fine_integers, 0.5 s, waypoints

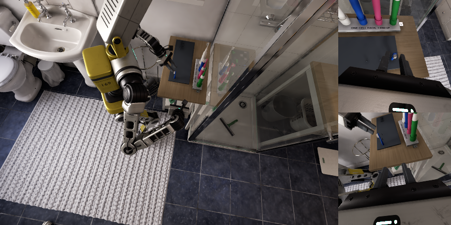R 288 -247 136, 44 69 -58, 84 -54 0, 39. L 357 23 109, 47 -54 -70, -75 -66 0, 27. Base. Camera 42 -573 973, 18 32 -93, 93 -37 5
28787,-24733,13556,-21501,-11814,-11168,3900,35688,2290,10890,24004,-10919,10074,2715,0,0,0

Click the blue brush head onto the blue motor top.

28783,-24723,13558,-21503,-11816,-11170,3900,35805,1961,9192,23999,-10920,10048,2715,-7,0,0
